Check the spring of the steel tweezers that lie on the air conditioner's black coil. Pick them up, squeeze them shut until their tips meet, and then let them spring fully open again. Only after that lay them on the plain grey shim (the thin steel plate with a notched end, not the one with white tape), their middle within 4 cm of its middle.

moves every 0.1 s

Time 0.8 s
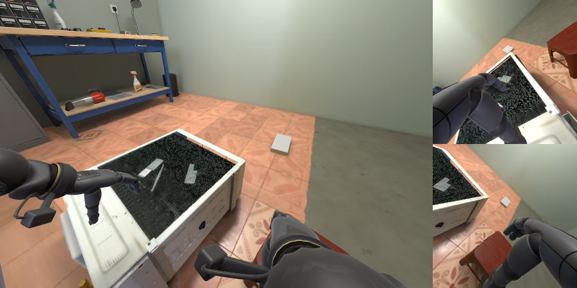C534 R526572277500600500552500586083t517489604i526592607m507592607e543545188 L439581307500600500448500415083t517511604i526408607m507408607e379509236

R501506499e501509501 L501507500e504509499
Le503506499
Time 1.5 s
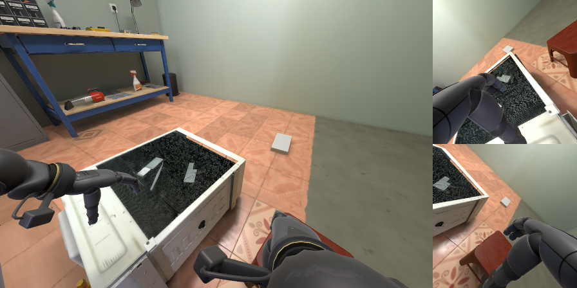C533 R523570274500600500553500585083t517489604i526592607m507592607e539544185 L437579306500600500446500416083t517511604i526408607m507408607e376508234

L499499503500495500500t500489501i500512500m500512500
L499501507500490500500i500512500m500512500
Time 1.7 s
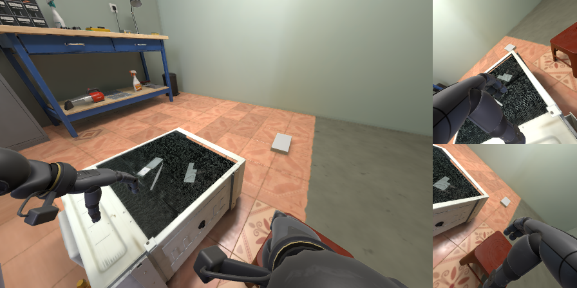C533 R523570274500600500553500585083t517489604i526592607m507592607e539544185 L437579306500600500450500414078t517507605i526413607m507413607e378509233

L499502510500485500500t500487500i500512500m500512500
R500499500 L498502513501483501500t500488500i500512500m500512500
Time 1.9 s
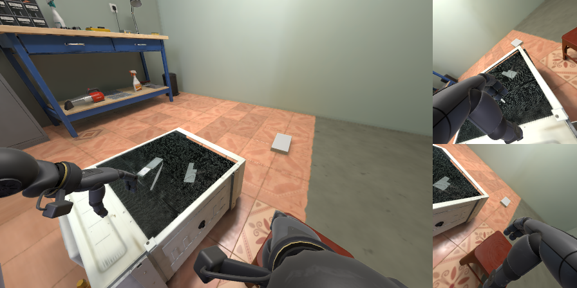C533 R523570273500600500553500585083t517489604i526592607m507592607e539544184 L436580309501600500459500409063t517499606i526421607m507421607e382514231

L498502513501482501500t500487500i500512500m500512500
L498502513500481500500t500486500i500512500m500512500
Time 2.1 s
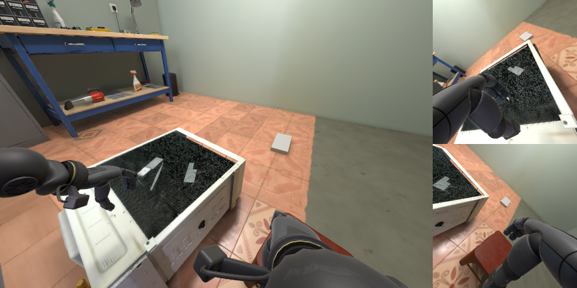C533 R523570274500600500553500585083t517489604i526592607m507592607e539544185 L436581312500600500475500403044t517490606i526430607m507430607e388520228

L498502514500481500500t500488500i500512500m500512500
L498502514500482500500t500490500i500512500m500512500
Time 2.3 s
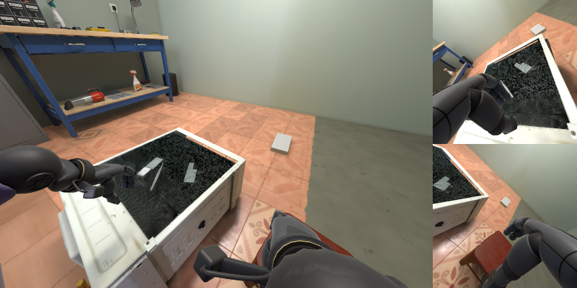C533 R523570274500600500553500585083t517489604i526592607m507592607e539544185 L436582316500600500489500401029t517482606i526437607m507437607e395525227

L498503513500482500500t500492500i500506500m500506500e524518504
L498503513501482500500t500498500i500505500m500505500e514513511
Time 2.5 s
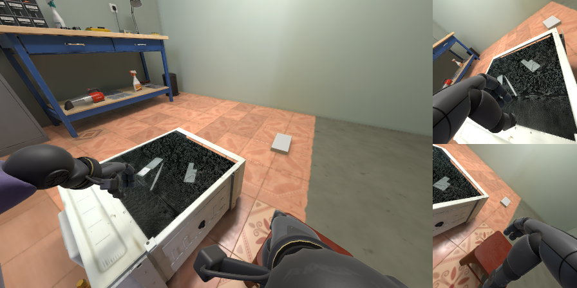C533 R523570274500600500553500585083t517489604i526592607m507592607e539544185 L435583319500600500503500400020t517478606i526442607m507442607e401529227

L498502513501482501500t500497500e510512515
L498502513500481501500t500498499i500504499m500502499e512513516
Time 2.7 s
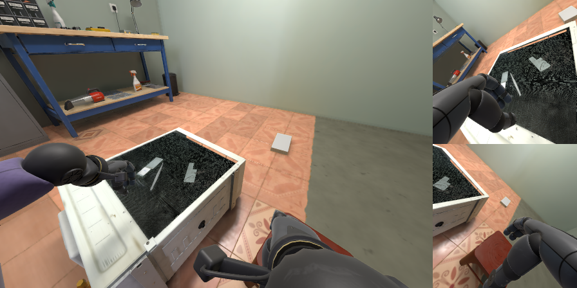C533 R523570274500600500553500585083t517489604i526592607m507592607e539544185 L435583321500600500513500401019t517478606i526443607m507443607e403531230

L498502514500481500500t501489497i500508497m500505498e512512517
L498502514501482500500t500499500i500500499m500500499e512511517
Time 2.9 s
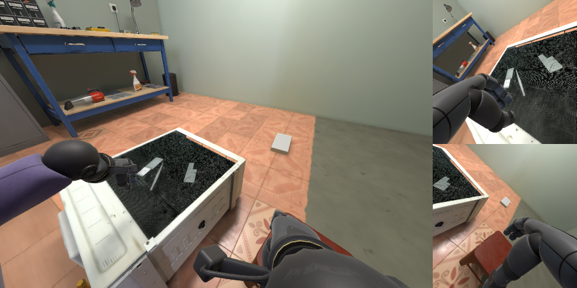C533 R523570274500600500553500585083t517489604i526592607m507592607e539544185 L434584325500600500531500405010t517472604i526447605m507447605e405534233

L498502513501482500500i500498501m500498501e511510519
L499503513500482500500e511510521
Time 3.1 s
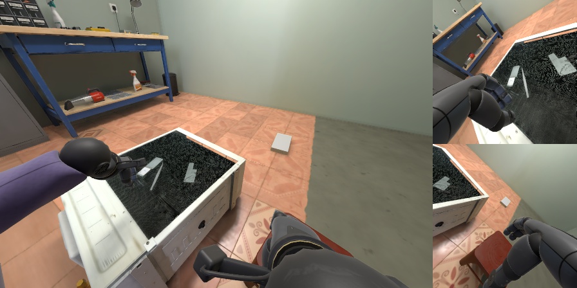C533 R523570274500600500553500585083t517489604i526592607m507592607e539544185 L434585328500600500544500410014t517474605i526445606m507445606e408536237

L498502514500482500500e510509523
L498502514500482500500e514509521
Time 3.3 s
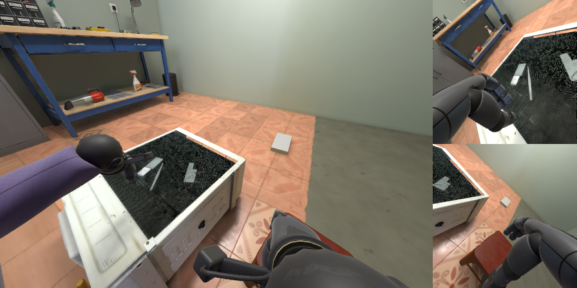C533 R523570274500600500553500585083t517489604i526592607m507592607e539544185 L434586331500600500556500417016t517475605i526444607m507444607e410538242

L498502513500482500500e519510519
L498503513500482500500e515507522
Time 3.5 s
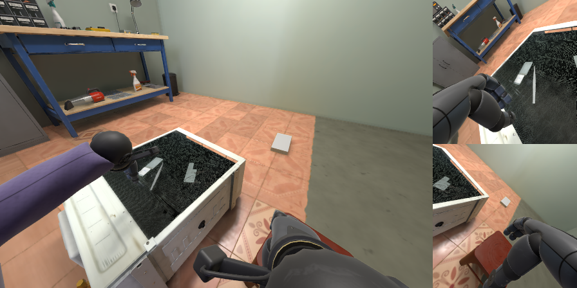C533 R523570274500600500553500585083t517489604i526592607m507592607e539544185 L433587334500600500567500426016t517475605i526444607m507444607e414540246

L498503513500481501500e513506524
L498502513501481501500e517506523
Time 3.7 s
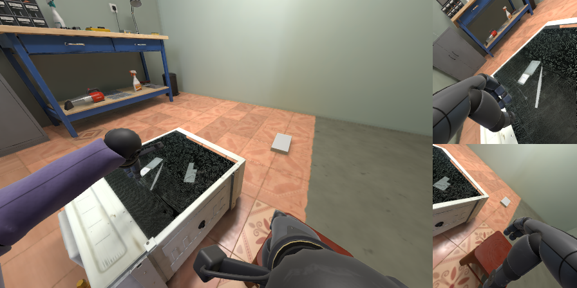C533 R523570274500600500553500585083t517489604i526592607m507592607e539544185 L433588337499600500577500436016t517475605i526444607m507444607e416541251

R500499499 L499502513500482500500e516504524
L498502514500482500500e512502526
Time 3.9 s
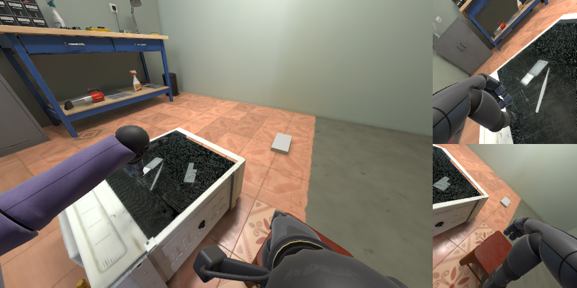C533 R523570274500600500553500585083t517489604i526592607m507592607e539544185 L433588339500600500583500444016t517475605i526444607m507444607e420542256

L497502514500482500500e514502525
L498502513500482500500e519502523
